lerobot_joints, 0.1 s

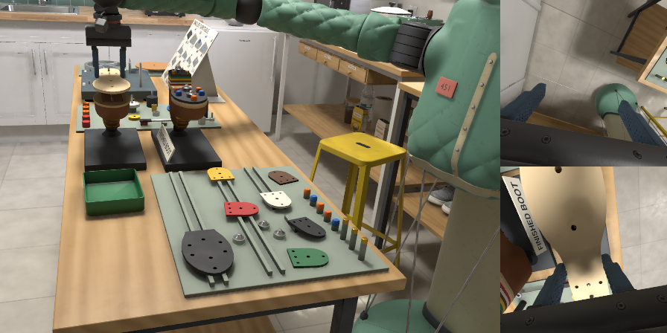R joints 102 56 -96 79 -85 94 -59, 882 -512 1013, 1 0 -100, 99 -15 1, 54. L joints 4 110 11 114 114 -95 26, 564 562 1157, 0 0 -100, 0 -100 0, 110. Torso joints 569. Base. Camera 1142 788 1306, -44 -81 -39, -89 45 7
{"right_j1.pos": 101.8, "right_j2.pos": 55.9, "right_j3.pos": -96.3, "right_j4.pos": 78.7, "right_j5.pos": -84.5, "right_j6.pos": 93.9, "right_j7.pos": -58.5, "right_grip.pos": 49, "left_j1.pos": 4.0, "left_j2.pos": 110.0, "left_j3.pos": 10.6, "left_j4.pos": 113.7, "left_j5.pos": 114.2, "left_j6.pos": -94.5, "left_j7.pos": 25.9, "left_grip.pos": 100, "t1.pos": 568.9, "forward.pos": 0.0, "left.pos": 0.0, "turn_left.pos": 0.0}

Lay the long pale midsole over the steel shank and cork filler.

{"right_j1.pos": 101.2, "right_j2.pos": 56.0, "right_j3.pos": -96.3, "right_j4.pos": 78.9, "right_j5.pos": -84.7, "right_j6.pos": 93.2, "right_j7.pos": -58.5, "right_grip.pos": 42, "left_j1.pos": 4.1, "left_j2.pos": 110.0, "left_j3.pos": 10.6, "left_j4.pos": 113.7, "left_j5.pos": 114.2, "left_j6.pos": -94.5, "left_j7.pos": 25.9, "left_grip.pos": 100, "t1.pos": 568.9, "forward.pos": 0.0, "left.pos": 0.0, "turn_left.pos": 0.0}
